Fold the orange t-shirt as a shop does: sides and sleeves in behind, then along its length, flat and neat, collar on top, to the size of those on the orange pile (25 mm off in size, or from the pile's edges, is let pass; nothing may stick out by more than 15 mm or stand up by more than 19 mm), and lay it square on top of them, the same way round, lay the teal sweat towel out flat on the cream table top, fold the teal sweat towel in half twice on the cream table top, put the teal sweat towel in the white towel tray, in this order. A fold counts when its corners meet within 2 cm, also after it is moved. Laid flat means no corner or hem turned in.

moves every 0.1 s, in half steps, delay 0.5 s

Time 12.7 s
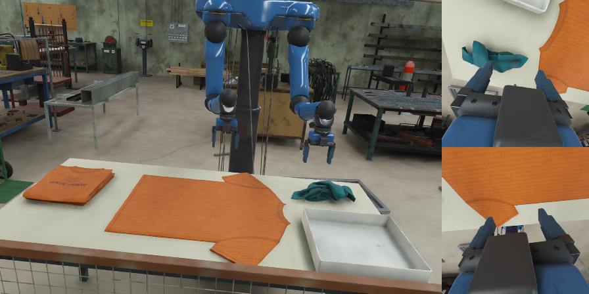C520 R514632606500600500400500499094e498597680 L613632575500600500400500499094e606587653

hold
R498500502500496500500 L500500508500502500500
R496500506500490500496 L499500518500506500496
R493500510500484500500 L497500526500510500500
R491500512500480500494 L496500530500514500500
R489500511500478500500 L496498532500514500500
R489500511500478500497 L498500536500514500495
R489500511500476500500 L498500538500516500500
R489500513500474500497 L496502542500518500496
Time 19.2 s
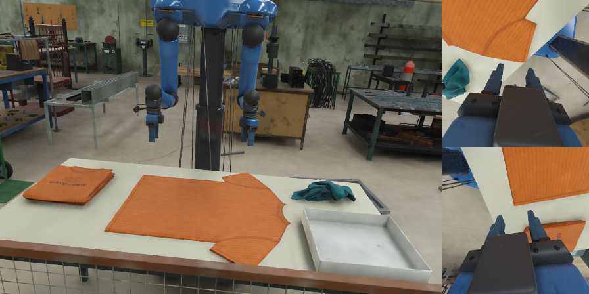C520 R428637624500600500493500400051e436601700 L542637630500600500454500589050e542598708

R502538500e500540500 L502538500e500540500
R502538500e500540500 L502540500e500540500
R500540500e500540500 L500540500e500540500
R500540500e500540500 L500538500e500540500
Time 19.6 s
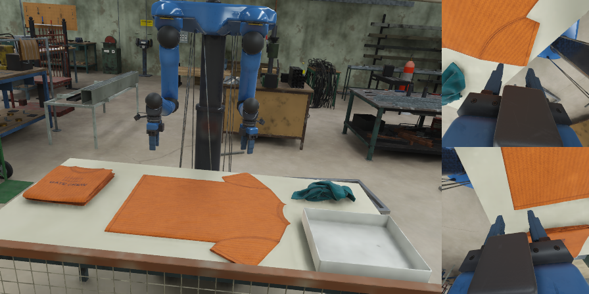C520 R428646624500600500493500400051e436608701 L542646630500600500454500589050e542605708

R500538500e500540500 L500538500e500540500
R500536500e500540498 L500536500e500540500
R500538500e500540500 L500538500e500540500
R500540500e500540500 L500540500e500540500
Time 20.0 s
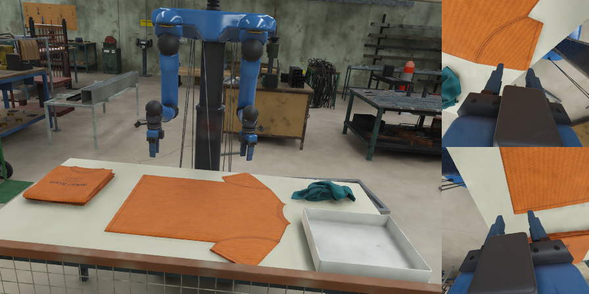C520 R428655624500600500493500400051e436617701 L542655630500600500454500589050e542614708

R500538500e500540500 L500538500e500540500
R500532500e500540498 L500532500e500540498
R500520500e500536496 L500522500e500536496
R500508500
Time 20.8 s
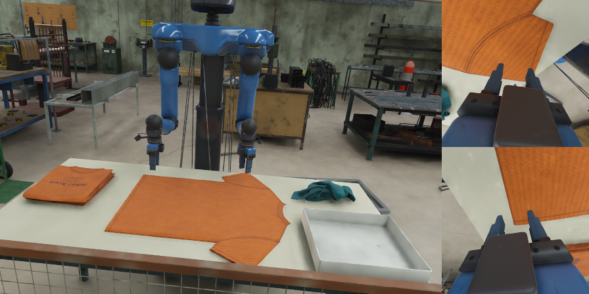C520 R428672624500600500492500400051e436636700 L542672630500600500454500589050e542633708

hold
hold
hold
hold
hold
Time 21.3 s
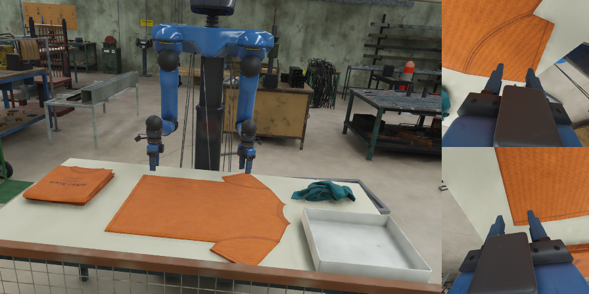C520 R428672624500600500493500400051e436637700 L542672630500600500454500589050e542634707

R488504498500500500497 L490504510500500500497
R476510495500500500494 L483508519
R470514495 L481514523
R470518495500500500495 L479518525
R474524495 L481524523500500500494
R480526495 L485528518500500500493
R488528498 L492528510
R496528498 L498528504
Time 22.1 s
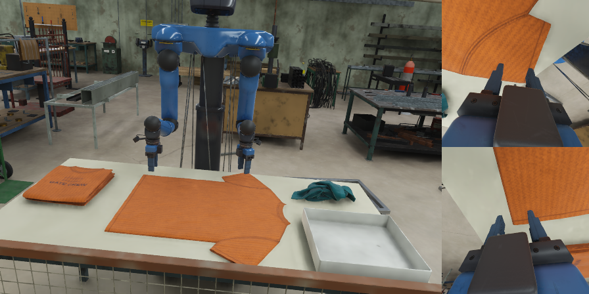C520 R425673623500600500492500400045e436637699 L540673633500600500454500589048e544633711

R498528500 L500526500
R500524502 L500524500
R500512500 L500514500
R500504500500500500497
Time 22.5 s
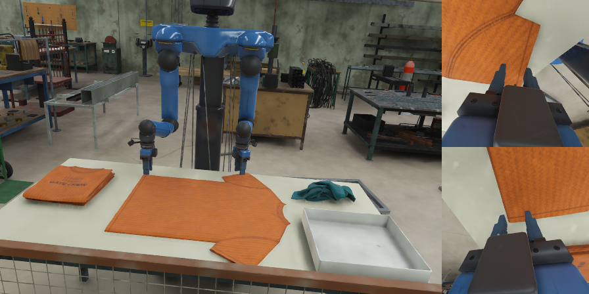C520 R420679622500600500493500400041e436637698 L536679637500600500454500589040e547631716

R500504500500500500496
R500502500502500500509
R500502500502500500500
hold
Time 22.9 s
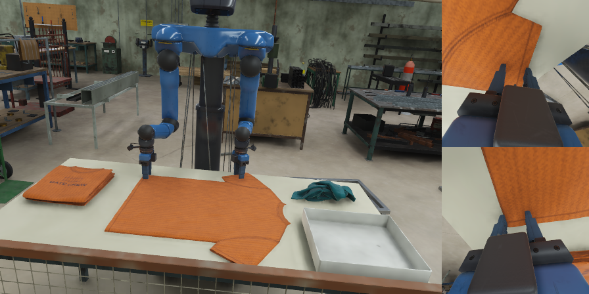C520 R419684622500600500492500400041e437637699 L536684638500600500454500589040e547631716

hold
hold
hold
hold
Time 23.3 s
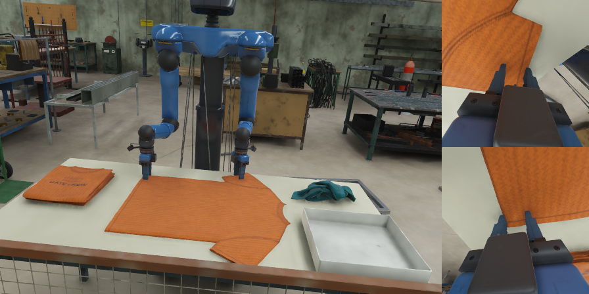C520 R419684622500600500493500400037e437637699 L536684638500600500454500589040e547631716

R500506502 L500506500
R500508500 L500508500
hold
L500508500
hold
R500508502
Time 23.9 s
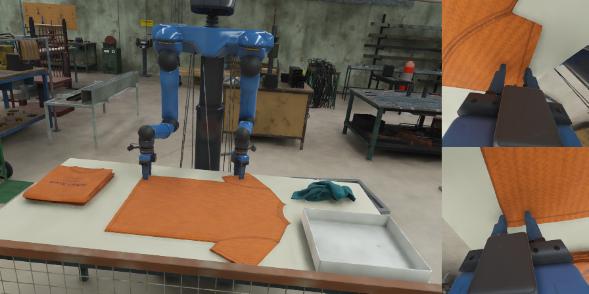C520 R419684622500600500493500400040e437637699 L536684638500600500454500589040e547631716

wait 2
R500506500502500500494 L500506500500500500494
R500504500502500500490 L500504500500500500490
R500504498 L500504498
R500504496502500500490 L502504496500500500490
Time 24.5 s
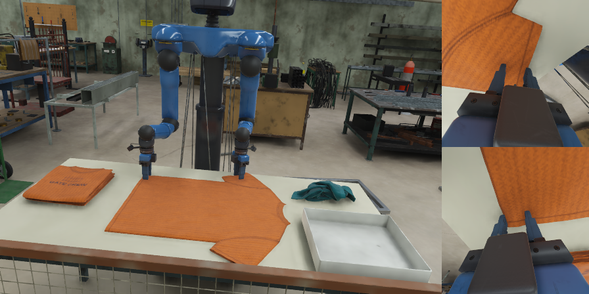C520 R419684622500600499493499400040e437637699 L536684638500600500454500589040e547631716

R500504496502500500490 L504504494
R500504496502500500490 L504504494500500498494
R500504494 L502504494
R502504494500500498494 L502504494500500500495
R500504494 L504504494
R500504494502500500493 L504504494500500500493
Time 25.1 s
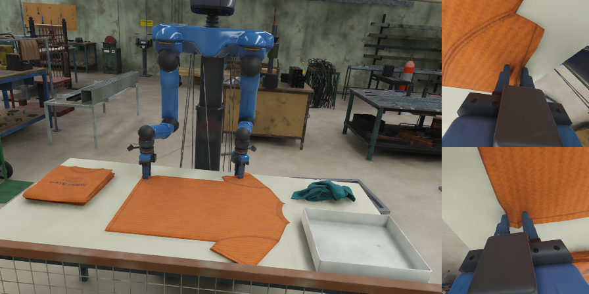C520 R419684621500600499493499400030e436637699 L536684637500600500453500589025e547631716

R500504492502500500493 L504504494500500500493
R500506492 L504504492
R500506490 L504504490
R500504488 L504504490
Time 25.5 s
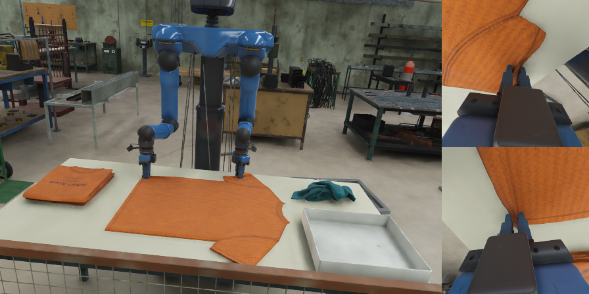C520 R419684620500600499493499400014e436637698 L537684636500600500453500588015e546631715

L504504492
hold
hold
hold
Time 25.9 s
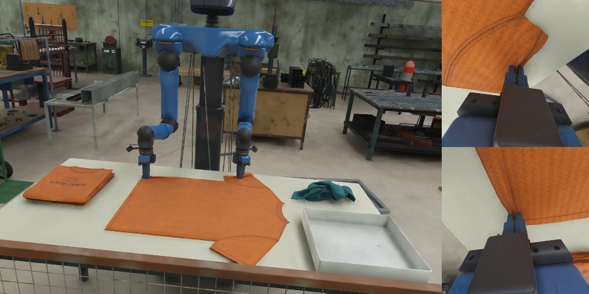C520 R419684619500600500493500400006e436637695 L537684635500600500453500588007e545632714

hold
L500502498
R500498496 L500488496498502500500
R500490496498500500500 L500472492494504500500
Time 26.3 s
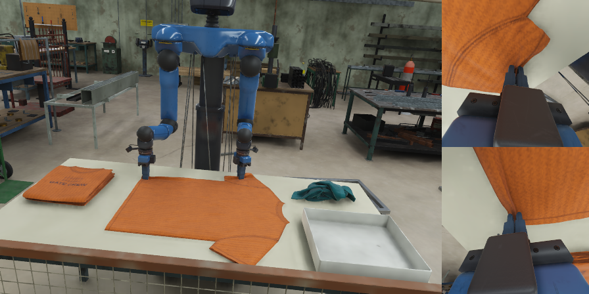C520 R419684618500600500493500400006e436637695 L538684634500600500453500588007e545632713

R500488496 L500466490492504500500
R500486496498500500500 L500466490490504500500
R500486494 L500468488490504500500
R500488494498500500500 L500468486492506500500
R500488492 L497468480492508500500
R500488492498500500500 L497470478490508500500
